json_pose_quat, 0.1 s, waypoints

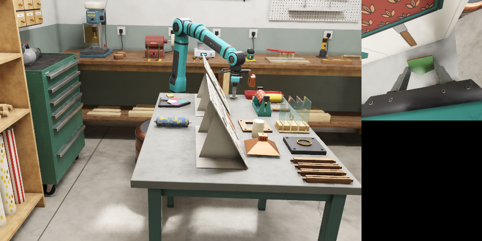R 637 -57 27, 0 0 -100, -65 76 0, 59. Base. Camera 1846 -1660 600, -68 64 -36, 68 73 2
{"arm": {"position": [0.637, -0.057, 0.027], "rotation": [0.000, 0.346, -0.938, 0.000], "gripper": 0.059}, "base": [0.000, 0.000, 0.000]}

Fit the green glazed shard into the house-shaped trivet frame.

{"arm": {"position": [0.637, -0.056, 0.047], "rotation": [-0.001, 0.342, -0.940, 0.001], "gripper": 0.047}, "base": [0.000, 0.001, -0.001]}
